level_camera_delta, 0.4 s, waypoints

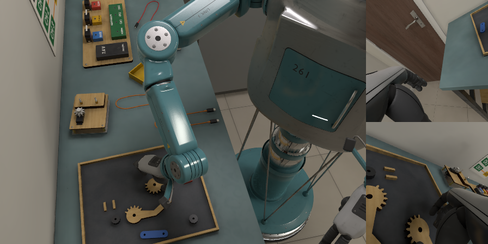R -82 799 371, -1 100 0, -79 0 61, 36, tips 15 11 108, 16 80 109, 6 43 74. L 317 664 196, 0 100 0, 62 0 79, 96, tips 15 12 123, 21 -106 124, 4 -106 125. Base. Camera 814, 0 81 58, 100 0 0

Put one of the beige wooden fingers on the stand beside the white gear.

R502500496500501499496t501504500i500500500m499500500 L500501500 B500500500
